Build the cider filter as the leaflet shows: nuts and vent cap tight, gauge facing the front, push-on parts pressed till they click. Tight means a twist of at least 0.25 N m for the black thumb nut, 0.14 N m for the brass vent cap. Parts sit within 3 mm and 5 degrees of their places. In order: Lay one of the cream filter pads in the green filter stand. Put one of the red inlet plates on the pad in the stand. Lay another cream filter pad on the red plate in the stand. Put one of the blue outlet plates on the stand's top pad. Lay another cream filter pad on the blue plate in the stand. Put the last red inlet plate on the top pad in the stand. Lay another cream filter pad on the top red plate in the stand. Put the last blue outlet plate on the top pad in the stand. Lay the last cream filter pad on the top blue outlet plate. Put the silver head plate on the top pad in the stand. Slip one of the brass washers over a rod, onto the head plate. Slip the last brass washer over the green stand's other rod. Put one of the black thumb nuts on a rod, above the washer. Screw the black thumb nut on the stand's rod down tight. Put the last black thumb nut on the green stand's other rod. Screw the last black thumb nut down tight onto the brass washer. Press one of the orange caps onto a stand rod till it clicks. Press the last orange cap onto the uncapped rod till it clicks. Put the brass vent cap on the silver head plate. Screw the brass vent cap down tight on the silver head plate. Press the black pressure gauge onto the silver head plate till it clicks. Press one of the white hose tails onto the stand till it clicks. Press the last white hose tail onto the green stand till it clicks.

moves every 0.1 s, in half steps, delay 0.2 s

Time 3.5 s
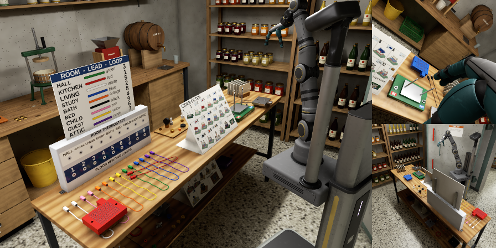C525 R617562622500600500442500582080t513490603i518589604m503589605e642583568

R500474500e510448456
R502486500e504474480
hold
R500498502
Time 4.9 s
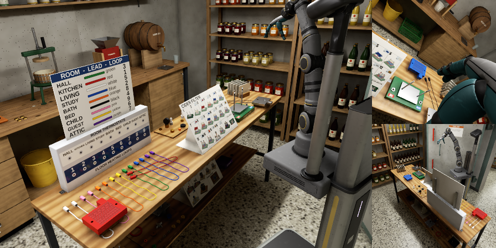C525 R617555622500600500442500582080t512475595i518604596m503602598e643574561

hold
hold
R494512510500494500500t500502502i500495504m500497503
R486528516500484500500t500508507i500489508m500491508
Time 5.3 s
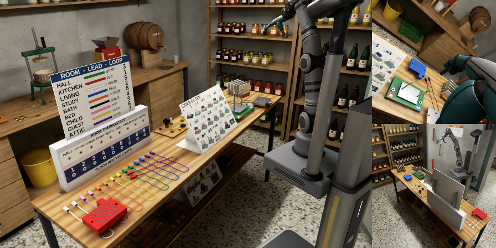C525 R617555622500600500442500582080t512469589i518610590m503610591e643574561

R468556524500466500500t500511509i500488509m500488509
R448578523502446500500t500510507i500488508m500487508
R426602513502428502500t500507504i500489507m500487507
R410614499502416502500t500504502i500488506m500488506
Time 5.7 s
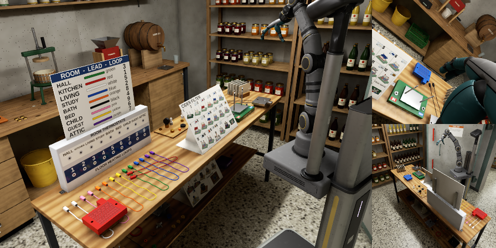C525 R613563625500600500430500571080t512478597i518598599m503599600e644572556

R400622481502412502500t500504502i500488504m500489503
R392624467502410502500t500505503i500489502m500489501
R386620455502410502500t500507504i500492501m500489501
R385616447502410502500t500508503i500490500m500487500
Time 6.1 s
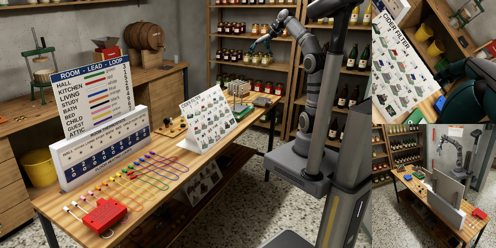C525 R597583623499600501404499528080t512484601i518583605m503585605e644571552

R385610445502410502500t500512503i500487500m500487500
R389604443502410502500t500513502i500488500m500488500
R395596447502414502500t500512501i500488500m500488500
R406588453502422502500t500509499i500488500m500488500
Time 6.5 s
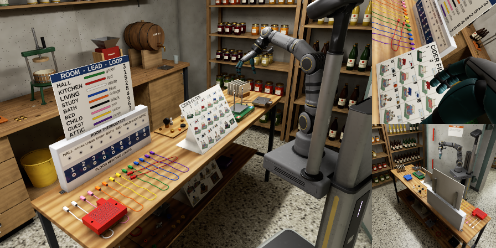C525 R577602613498600501403498476061t512496605i518570605m503570605e641573556

R428570467500442502500t500506499i500488500m500488500
R452550479500462500500t500509499i500488500m500489500
R476526490500480500500t500512500i500495500m500495500
Rt500512500i500495500m500496500
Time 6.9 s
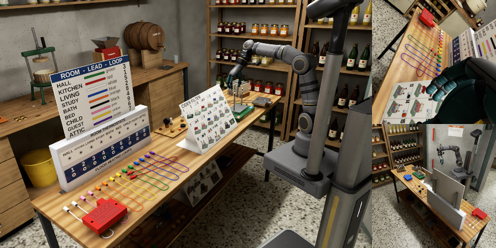C525 R564616607497600501419498441036t512507605i518556605m503556605e635576565

Rt500512500m500498500
Rt500512500
Rt501504499i500496499m500498499
Rt502516495i499489496m500494498
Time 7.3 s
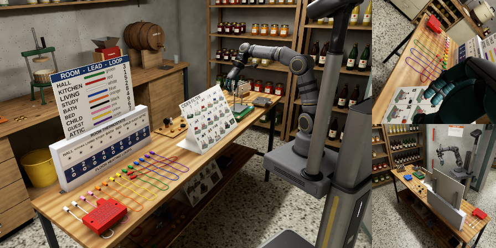C525 R562617606497600501422498438018t512521605i518551605m503552605e634577566

Rt500503500i500501500m500499500
R502498504t500508498i500497499m500498499
Rt501517494i500491496m500495498
Rt499498501i500504501m500502501
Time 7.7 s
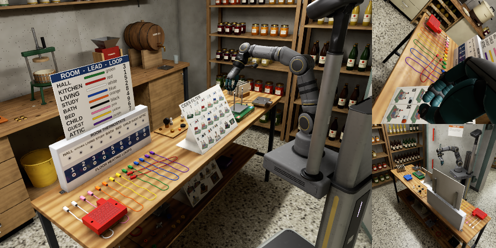C525 R562617606497600501422498438006t513529603i517547604m503549604e634577566

Rt500503499i500499500m500499500
Rt500492503i500507502m500505502
Rt500494502
hold
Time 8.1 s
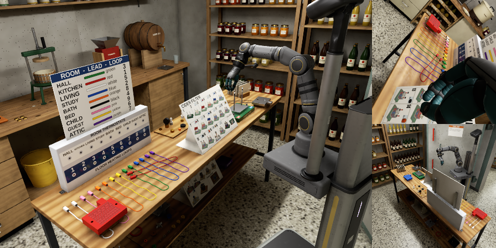C525 R562617606497600501422498438001t513534602i517546604m503548604e634577566

B501499500
B503495502
B506488504
B509481506
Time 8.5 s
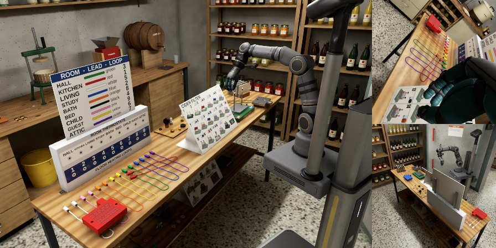C525 R562617606497600501422498438011t513528604i518551605m503551605e634577567

B513475507
B516470509
B520464511
B523459513
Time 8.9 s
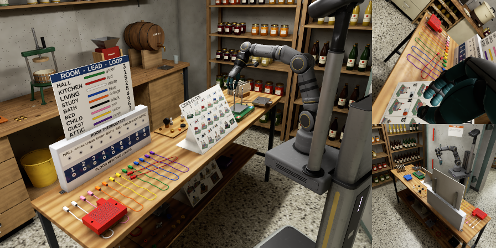C525 R566617614497600501423498436011t513527604i518551605m503551605e638577576

B525453514
B527449516
B530444517
B533441518
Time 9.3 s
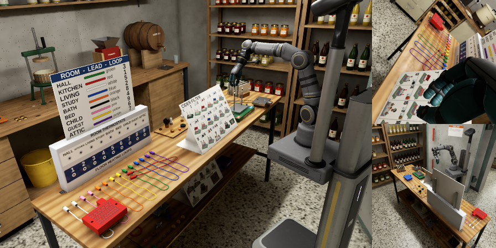C525 R572617629497600501426498433011t513527604i518551605m503551605e646577594

B534438519
B535436520
B536433521
B537432521
